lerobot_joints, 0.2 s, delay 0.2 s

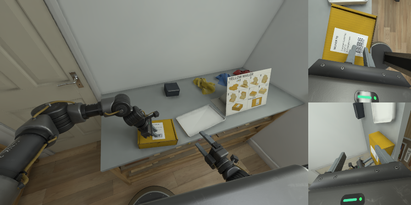R joints -24 60 -62 142 61 -5 -77, 327 -291 990, 96 23 -16, -17 2 -98, 88. L joints 73 9 -92 97 -57 -12 75, 440 -85 928, -4 -50 -87, -100 9 0, 22. Torso joints 822. Base. Head -11 46. Camera 131 -17 1518, 68 -13 -72, -19 -98 0
{"right_j1.pos": -23.5, "right_j2.pos": 59.7, "right_j3.pos": -62.1, "right_j4.pos": 141.7, "right_j5.pos": 61.3, "right_j6.pos": -5.3, "right_j7.pos": -76.7, "right_grip.pos": 80, "left_j1.pos": 72.6, "left_j2.pos": 9.2, "left_j3.pos": -92.0, "left_j4.pos": 97.0, "left_j5.pos": -56.9, "left_j6.pos": -11.7, "left_j7.pos": 74.5, "left_grip.pos": 20, "t1.pos": 821.8, "forward.pos": 0.0, "left.pos": 0.0, "turn_left.pos": 0.0, "pan.pos": -11.2, "tilt.pos": 46.2}

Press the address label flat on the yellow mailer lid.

{"right_j1.pos": -23.5, "right_j2.pos": 59.7, "right_j3.pos": -62.1, "right_j4.pos": 141.6, "right_j5.pos": 61.3, "right_j6.pos": -5.3, "right_j7.pos": -76.4, "right_grip.pos": 80, "left_j1.pos": 77.5, "left_j2.pos": 20.4, "left_j3.pos": -89.5, "left_j4.pos": 107.8, "left_j5.pos": -60.3, "left_j6.pos": -6.7, "left_j7.pos": 77.2, "left_grip.pos": 57, "t1.pos": 822.1, "forward.pos": -0.2, "left.pos": 0.0, "turn_left.pos": 0.0, "pan.pos": -11.2, "tilt.pos": 46.2}
